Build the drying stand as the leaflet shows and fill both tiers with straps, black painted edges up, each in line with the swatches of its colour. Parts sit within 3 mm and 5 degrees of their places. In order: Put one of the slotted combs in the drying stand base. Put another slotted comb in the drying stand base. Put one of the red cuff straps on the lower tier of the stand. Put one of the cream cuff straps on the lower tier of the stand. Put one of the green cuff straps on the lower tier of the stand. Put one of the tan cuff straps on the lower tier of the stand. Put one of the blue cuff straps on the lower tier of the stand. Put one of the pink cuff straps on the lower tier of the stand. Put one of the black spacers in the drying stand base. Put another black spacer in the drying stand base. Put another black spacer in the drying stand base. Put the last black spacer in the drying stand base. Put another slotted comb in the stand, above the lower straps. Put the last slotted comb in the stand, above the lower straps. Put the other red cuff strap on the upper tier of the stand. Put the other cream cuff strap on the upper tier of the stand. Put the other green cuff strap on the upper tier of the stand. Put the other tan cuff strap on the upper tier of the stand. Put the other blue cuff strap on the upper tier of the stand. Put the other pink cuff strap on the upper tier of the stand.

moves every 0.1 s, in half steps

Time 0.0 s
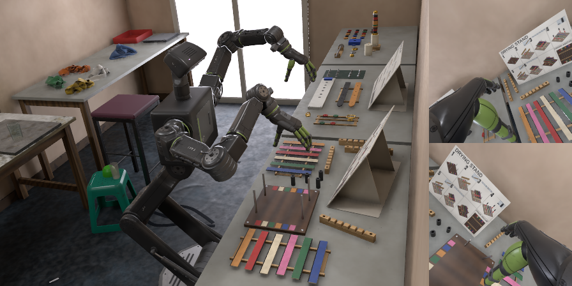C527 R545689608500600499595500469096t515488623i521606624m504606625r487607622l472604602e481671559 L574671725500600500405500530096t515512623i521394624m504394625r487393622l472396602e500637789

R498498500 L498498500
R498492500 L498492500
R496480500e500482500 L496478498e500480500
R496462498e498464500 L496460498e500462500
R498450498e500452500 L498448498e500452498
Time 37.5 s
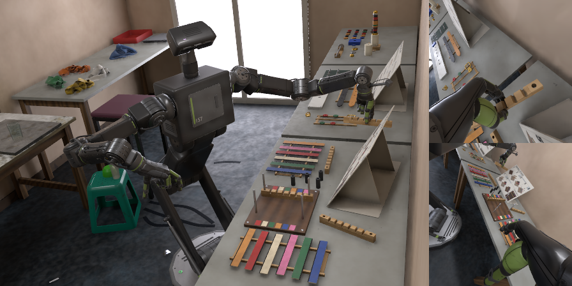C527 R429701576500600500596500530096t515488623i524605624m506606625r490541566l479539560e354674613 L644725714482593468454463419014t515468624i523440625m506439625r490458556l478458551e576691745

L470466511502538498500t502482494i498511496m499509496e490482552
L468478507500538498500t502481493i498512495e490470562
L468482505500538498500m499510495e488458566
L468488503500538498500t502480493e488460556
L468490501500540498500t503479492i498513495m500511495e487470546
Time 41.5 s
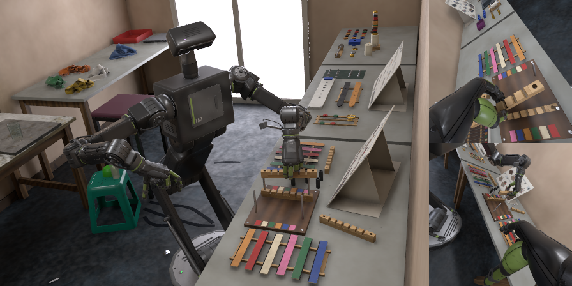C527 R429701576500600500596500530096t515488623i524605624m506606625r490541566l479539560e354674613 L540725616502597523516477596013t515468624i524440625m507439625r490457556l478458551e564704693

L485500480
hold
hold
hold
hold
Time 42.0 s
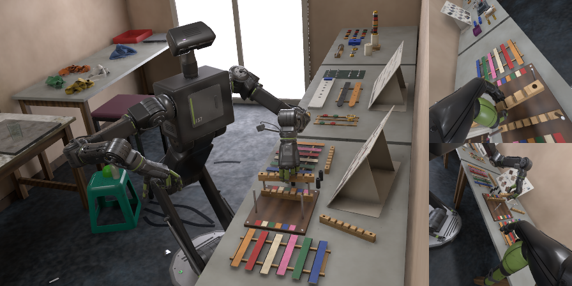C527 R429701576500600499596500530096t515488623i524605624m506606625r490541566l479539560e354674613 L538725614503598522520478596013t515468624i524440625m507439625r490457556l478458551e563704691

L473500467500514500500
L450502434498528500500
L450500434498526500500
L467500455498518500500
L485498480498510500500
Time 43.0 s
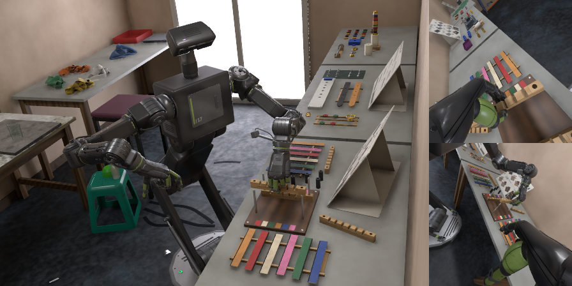C527 R429701576500600500596500530096t515488623i524605624m506606625r490541566l479539560e354674613 L529726600507598520537479590013t515468624i524440625m507439625r490457556l478458551e556701678

hold
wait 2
Lt503482494i498512495
hold
hold
L502496504
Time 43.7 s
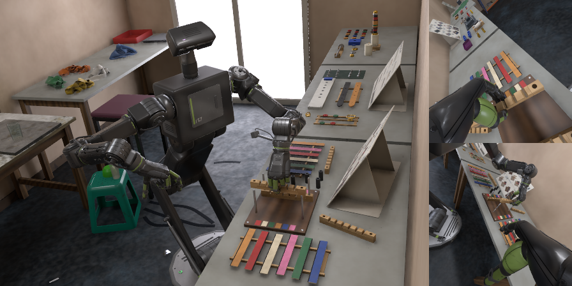C527 R429701576500600500596500530096t515488623i524605624m506606625r490541566l479539560e354674613 L529726600507598520537479590013t515468624i524440625m507439625r490457556l478458551e556701678

Lt504481493i498513495m499510495
Lt504480493
Lm499510496
L500498502
L498500502496498502500
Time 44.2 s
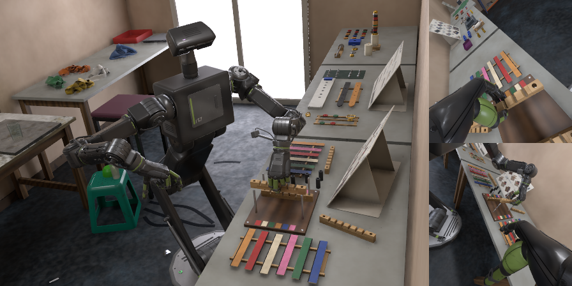C527 R429701576500600500596500530096t515488623i524605624m506606625r490541566l479539560e354674613 L529726600507598520537479590013t516468624i524440625m507439625r490457556l478458551e556701678

L496500504494494502500
L498500504494492502500
L498498504494494502500t502481494m499509496
L498498502496496502500
hold
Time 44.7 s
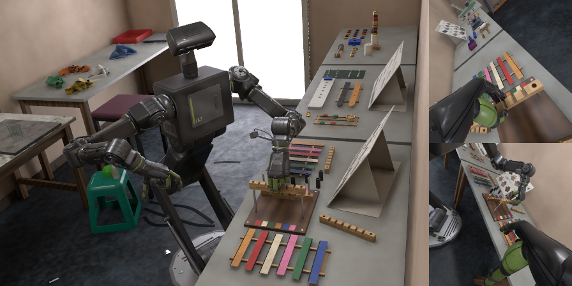C527 R429701576500600500596500530096t515488623i524605624m506606625r490541566l479539560e354674613 L528727600505599516533484593013t515468624i524441625m506440625r490457556l478458551e556703681

L500498502t503482494i497511495m500508496
hold
Lt502483495i498511496m500507497
Lt502481494i499513496m499508497
Lt502478492i498514495m499509496
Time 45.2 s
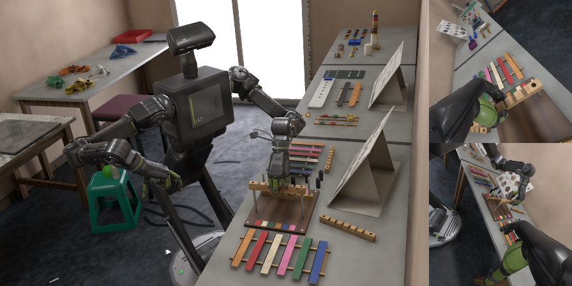C527 R429701576500600500596500530096t515488623i524605624m506606625r490541566l479539560e354674613 L528727600505599516533484593014t515468624i524440625m507439625r490457556l478458551e556703681

Lm499511496
Lt503480493m499510496
Lt503481494i498513495m499509496
Lt502483495i499512496m500508496
L500502502500502500500t502484495i499511496m500507497
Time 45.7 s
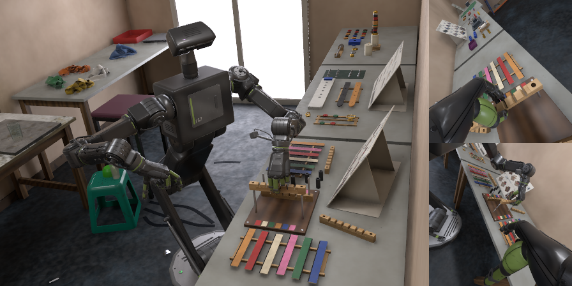C527 R429701576500600500596500530096t515488623i524605624m506606625r490541566l479539560e354674613 L528727600505599516533484593013t515469624i523441625m506440625r490457556l478458551e556703681

L500508502500504500500t502485495
L498510502t502486496i498509497m499506498
L500510502t501487497
L500510502
L500508502i499509497m500505498
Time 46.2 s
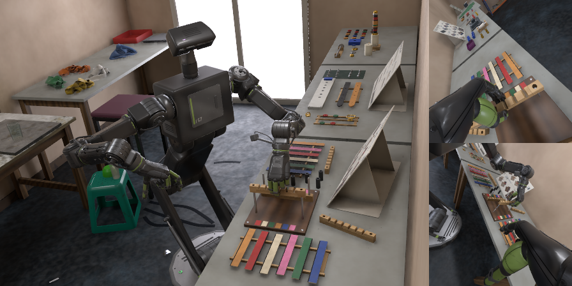C527 R429701576500600500596500530096t515488623i524605624m506606625r490541566l479539560e354674613 L528730600505599516534484593014t515469624i523441625m506440625r490457556l478458551e556704681

L500504502t502488497i499508498
Lt502490497i499507497m500504498
Lt501492498i499506498m500503498
Lt501494498i499504498m500502499r500500501
Lt501493498l500501501
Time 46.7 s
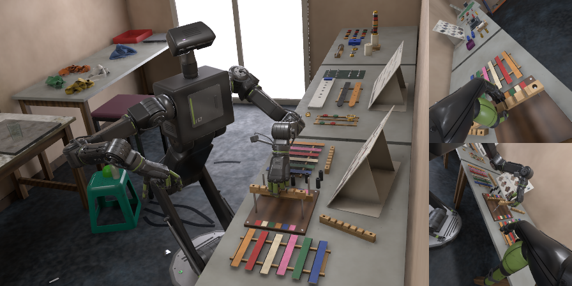C527 R429701576500600500596500530096t515488623i524605624m506606625r490541566l479539560e354674613 L528731600505599516534483593015t515470625i523441625m506440625r490457556l478458551e556704681

Lt501490497i499506498m500503498
Lt501486496i499508498m500505498
Lt502482495i499510497m499507497l501500500
Lt502481494i498511496m499508497r500499499
Lt502482495l500499499
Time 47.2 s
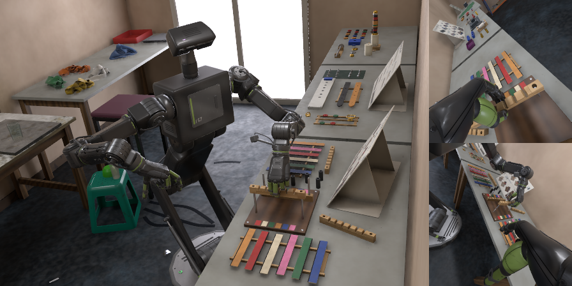C527 R429701576500600500596500530096t515488623i524605624m506606625r490541566l479539560e354674613 L528731600505599516534484593013t515468624i524440625m506439625r490457556l478459552e556704681

L502500504t501486496i498510496
L502518504t501487496i499509497m500507497
L500538502t501488497m500505498
L500552502t501489497i499508497
L502556502t501490497i499507497m500504498
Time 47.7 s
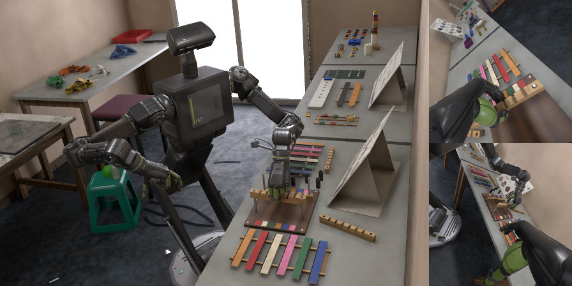C527 R429701576500600500596500530096t515488623i524605624m506606625r490541566l479539560e354674613 L528738600505599516534483593014t515469624i523441625m506440625r490457556l478458551e555707683

L502558502t501491498i499506498
L502554502m500504499
L502544502t501488497i499507498m500505498
L500534502
L500526502t501490497m499504498
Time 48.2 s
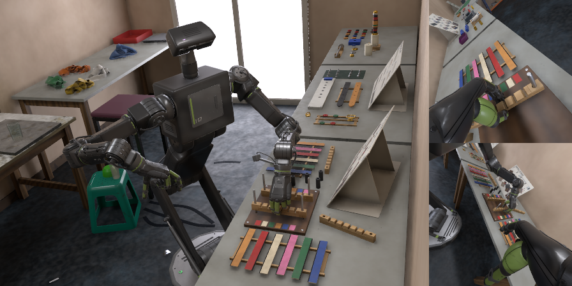C527 R429701576500600500596500530096t515488623i524605624m506606625r490541566l479539560e354674613 L528752600505599516534483592014t515469625i524441625m507440625r490457556l478458551e552712686

L502518502t500493498i499505498m499503499
L500508502t500498500i500502500m500501500
L500500502t500501500i500499500m501499500
Lt500503500i500497500m501497500
Lt500504500i500494500m500495500
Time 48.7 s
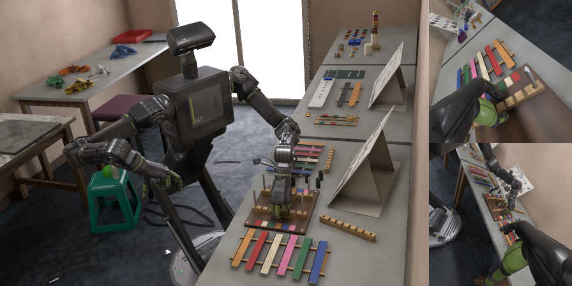C527 R429701576500600500596500530096t515488623i524605624m506606625r490541566l479539560e354674613 L528754600505599516534483592018t515472625i524439625m507438625r490457556l478458551e552713686

Lt500506500i500492500m500493500r500502504l501502503
Lt500503500i500494500m499495500r500501503l501503504
Lt500500499r500502507l500501503
Lt500499500r500501504l500501502
L500494504t500499500r500500504l500500502
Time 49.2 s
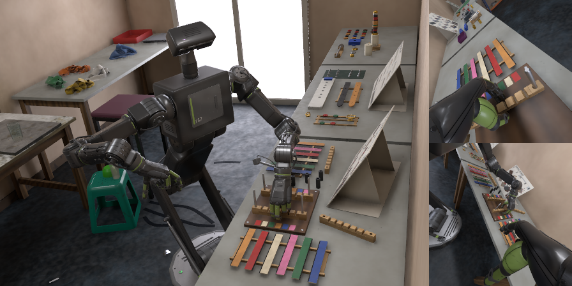C527 R429701576500600500596500530096t515488623i524605624m506606625r490541566l479539560e354674613 L528754600505599516534483592028t515475624i524432625m506432625r490459562l478460555e552713686

L500472504r500500502
L502448506t500503500i500497500m500496500r500500502l500500502
L507428520
L517426541498500500500r500500502l500500502
L528452569r500501501
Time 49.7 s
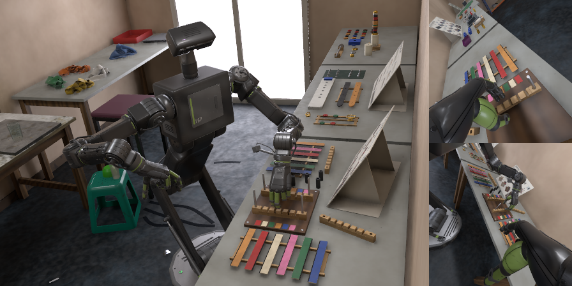C527 R429701575500600500596500530096t515488623i524605624m506606625r490541566l479539560e354674613 L529741604505599515534484593034t515478625i524429625m506428625r490459565l478460558e556710688

L537484593498500502500r500501501
L541502605496502502500l501501501
L543506607496502502500
L541506605498502502500
L541504605498502502500
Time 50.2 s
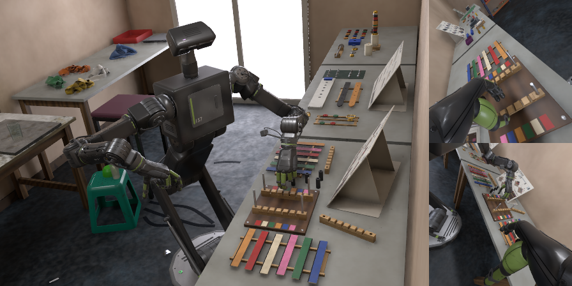C527 R429701576500600500596500530096t515488623i524605624m506606625r490541566l479539560e354674613 L539740630504599511535488593035t515478625i524429625m506428625r490460566l479461559e566712715

L541504605496502502500
L541504605
L541504605498500502500
L541504605496502504500
L541504605
